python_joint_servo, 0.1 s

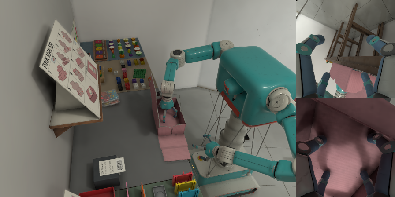R joints 83 25 -74 77 83 -86 -87, 501 -48 794, 0 0 -100, -90 43 0, 93, tips 0 -52 123, 57 0 122, 0 54 123, -57 0 123. L joints 42 82 -66 123 115 -27 -83, 361 214 772, 14 -76 -64, 29 65 -71, 100, tips 0 57 123, 57 0 123, 0 -57 123, -57 0 123. Torso joints 343. Base. Camera 809 864 1721, -16 -75 -64, -98 21 0
right.servo_j([1.452, 0.445, -1.287, 1.343, 1.450, -1.496, -1.519])
right.gripper.move(0.093)
right.move_thumb(0.000, -0.052, 0.123)
right.move_index(0.057, 0.000, 0.122)
right.move_middle(0.000, 0.054, 0.123)
right.move_ring(-0.057, 0.000, 0.123)
left.servo_j([0.727, 1.431, -1.157, 2.153, 2.010, -0.464, -1.444])
left.gripper.move(0.100)
left.move_thumb(0.000, 0.057, 0.123)
left.move_index(0.057, 0.000, 0.123)
left.move_middle(0.000, -0.057, 0.123)
left.move_ring(-0.057, 0.000, 0.123)
torso.move(0.343)
base.move(0.000, 0.000, 0.000)

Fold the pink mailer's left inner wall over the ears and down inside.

right.servo_j([1.429, 0.444, -1.302, 1.342, 1.430, -1.471, -1.517])
right.gripper.move(0.098)
right.move_thumb(0.000, -0.056, 0.123)
right.move_index(0.055, 0.000, 0.123)
right.move_middle(0.000, 0.055, 0.124)
right.move_ring(-0.056, 0.000, 0.123)
left.servo_j([0.683, 1.310, -1.180, 2.033, 1.961, -0.449, -1.487])
left.move_thumb(0.000, 0.056, 0.123)
left.move_index(0.056, 0.000, 0.123)
left.move_middle(0.000, -0.057, 0.122)
torso.move(0.342)
